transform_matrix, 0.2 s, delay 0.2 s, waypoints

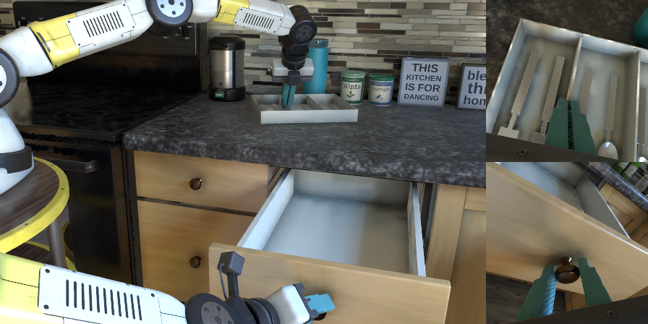R 739 57 43, 36 85 -37, 71 1 71, 31. L 527 803 189, -20 46 -87, 92 39 0, 2. Camera 812 -545 484, -28 90 -33, 95 30 1
right matrix: -0.605 0.709 0.362 0.739 0.521 0.008 0.854 0.057 0.602 0.705 -0.374 0.043; gripper: 0.031
left matrix: -0.342 0.919 -0.195 0.527 0.796 0.393 0.460 0.803 0.499 0.002 -0.866 0.189; gripper: 0.002

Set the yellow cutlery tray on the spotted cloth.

right matrix: -0.601 0.709 0.369 0.739 0.529 0.006 0.849 0.058 0.600 0.705 -0.378 0.043; gripper: 0.000
left matrix: -0.329 0.925 -0.189 0.527 0.800 0.379 0.465 0.802 0.502 0.002 -0.865 0.189; gripper: 0.030
